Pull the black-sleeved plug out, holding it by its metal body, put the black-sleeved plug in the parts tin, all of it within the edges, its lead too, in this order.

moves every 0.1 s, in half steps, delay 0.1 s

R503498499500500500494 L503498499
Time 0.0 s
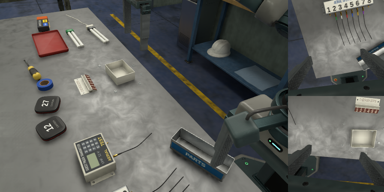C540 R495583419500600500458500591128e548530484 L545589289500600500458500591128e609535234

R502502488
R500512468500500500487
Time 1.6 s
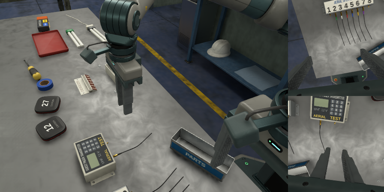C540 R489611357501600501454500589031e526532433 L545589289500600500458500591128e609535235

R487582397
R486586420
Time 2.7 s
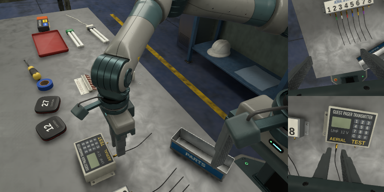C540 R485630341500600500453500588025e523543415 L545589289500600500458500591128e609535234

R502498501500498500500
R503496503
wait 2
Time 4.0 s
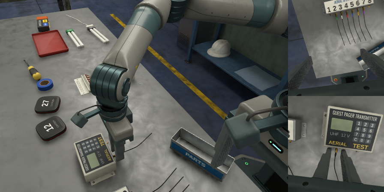C540 R484637340500600500453500588025e522547414 L545589289500600500458500591128e609535235

hold
hold
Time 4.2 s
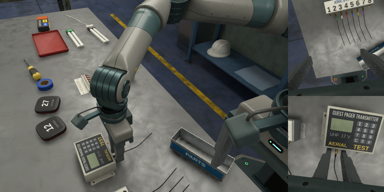C540 R484637340500600500453500588025e522548414 L545589289500600500458500591128e609535235

R502500501500500500475
hold
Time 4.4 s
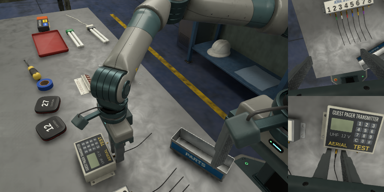C540 R484637340500600500453500588007e522548414 L545589289500600500458500591128e609535234

hold
hold
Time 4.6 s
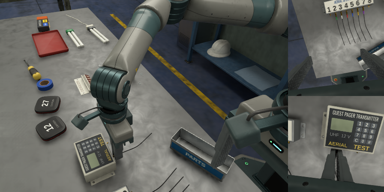C540 R484637340500600500453500588005e522548413 L545589289500600500458500591128e609535234

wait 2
R506498502
R509498505
R517498507
R522498511
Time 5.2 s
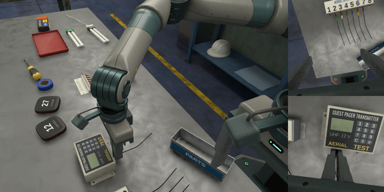C540 R484637340499600500453500588005e522547414 L545589289500600500458500591128e609535234

R527498513
R525498512
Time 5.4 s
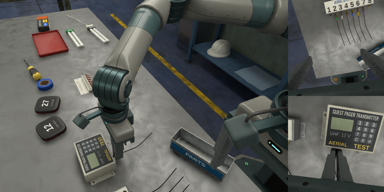C540 R486637341500600500453500588005e522547416 L545589289500600500458500591128e609535234

hold
R507498504
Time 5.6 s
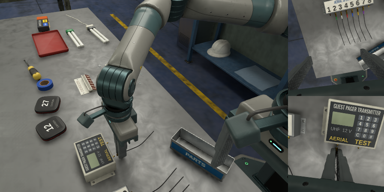C540 R488637342500600500453500588005e522547417 L545589289500600500458500591128e609535234

hold
R504496501
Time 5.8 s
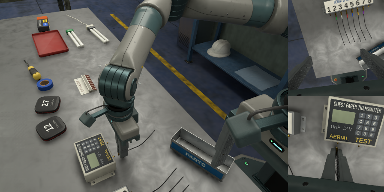C540 R488638342500600500453500588005e522547417 L545589289500600500458500591128e609535234

hold
hold
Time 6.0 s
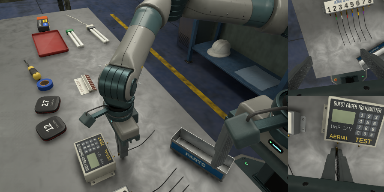C540 R488638342500600500453500588005e522547417 L545589289500600500458500591128e609535234

hold
hold
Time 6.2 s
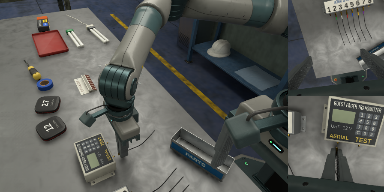C540 R488637342500600500453500588005e522547417 L545589289500600500458500591128e609535234

R502480501
R502456501
R502422501
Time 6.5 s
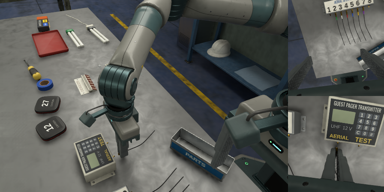C540 R488636342500600500453500588005e522546417 L545589289500600500458500591128e609535235

R506398502500502500500e510448503
R516378503500510500500e513434506
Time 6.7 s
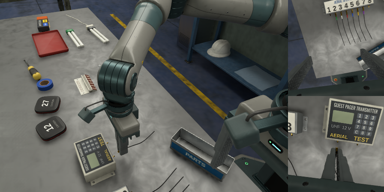C540 R488631342500600500453500588005e523542418 L545589289500600500458500591128e609535235

R527372507500522500500e515428511
R547394511500540500500e517434520
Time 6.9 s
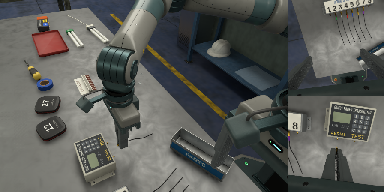C540 R489621342500600500455500589005e524536419 L545589289500600500458500591128e609535235

R565424514500554500500
R576458518501564498500
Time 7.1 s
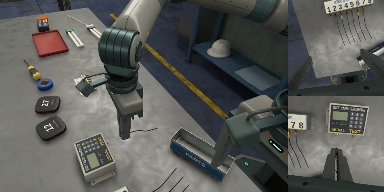C540 R492613343499600500464500593005e526531422 L545589289500600500458500591128e609535234

R582480518501570498500
R584492520501572498500
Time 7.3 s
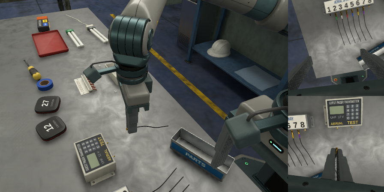C540 R498610344499600500481500598005e527528425 L545589289500600500458500591128e609535235

R584498520501574498500
R584498519500572500500e512470523
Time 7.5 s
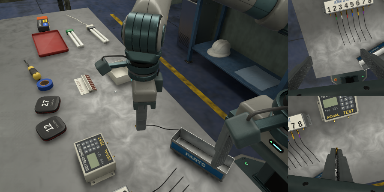C540 R504609346499600500500500600005e527526427 L545589289500600500458500591128e609535235

R584498520498572499500e513468519
R584498520498572499500
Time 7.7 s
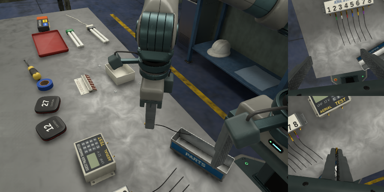C540 R510609347499600500520500598005e529523429 L545589289500600500458500591128e609535235

R584498520499574497500
R582498518501572498500
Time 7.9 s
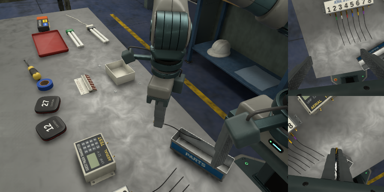C540 R517609349499600500538501593005e530520431 L545589289500600500458500591128e609535235

R579498517501568498500
R573498515501562498500e513472504
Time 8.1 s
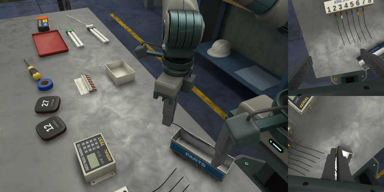C540 R523609350499600500555501583005e531518432 L545589289500600500458500591128e609535235

R562498516501554498500e512474502
R549498511500542500500
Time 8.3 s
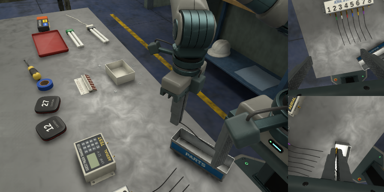C540 R528609351499600500568500573005e532515432 L545589289500600500458500591128e609535235

R537498510500530500500
R523498505500518500500
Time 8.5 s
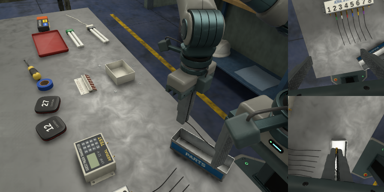C540 R532609352500600500576500565005e533513432 L545589289500600500458500591128e609535235

hold
hold
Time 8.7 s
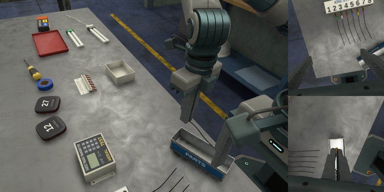C540 R534609352500600500579500561005e533513432 L545589289500600500458500591128e609535235

hold
hold
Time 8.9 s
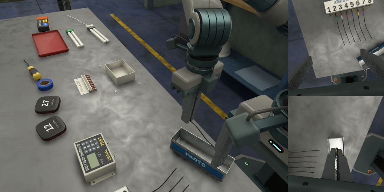C540 R534609352500600500580500560005e533513432 L545589289500600500458500591128e609535235

R502514501
R502532501
R502554501
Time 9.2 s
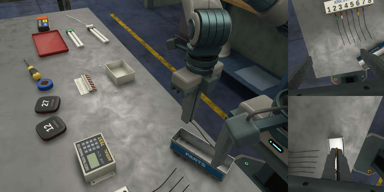C540 R534611352500600500580500560005e533514432 L545589289500600500458500591128e609535235

R502570501
R502578501e480542477
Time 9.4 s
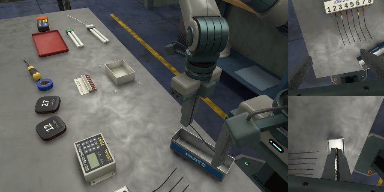C540 R534616352500600500580500560005e531517431 L545589289500600500458500591128e609535235

R504584501e479544479
R504584501e480544477
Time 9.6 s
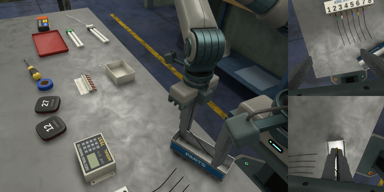C540 R534623352500600500580500560005e530520429 L545589289500600500458500591128e609535235

R504584501e479548479
R502576501e481546479
